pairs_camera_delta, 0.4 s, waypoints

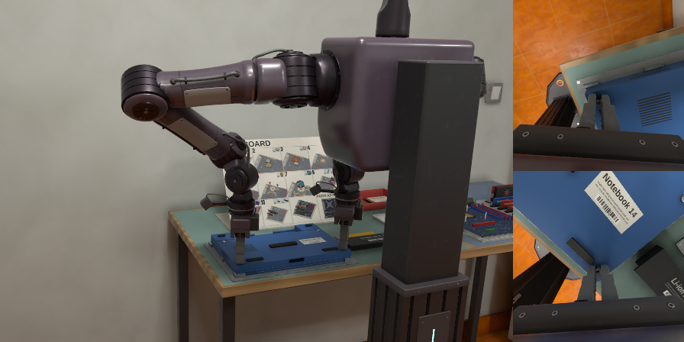R 239 199 1413, -2 97 25, 28 -23 93, 7. L -41 218 1306, -2 97 24, 0 -24 97, 7. Base. Camera 570, 2 -97 -24

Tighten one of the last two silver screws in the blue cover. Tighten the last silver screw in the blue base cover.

R: position x=+0 y=+1 z=+0 rotation rx=-0.5 ry=+2.9 rz=+1.0 grip=+15 | L: position x=+0 y=+1 z=-2 rotation rx=+0.0 ry=+3.0 rz=+0.7 grip=+15 | base forward=+0 left=+0 turn_left=+0.0
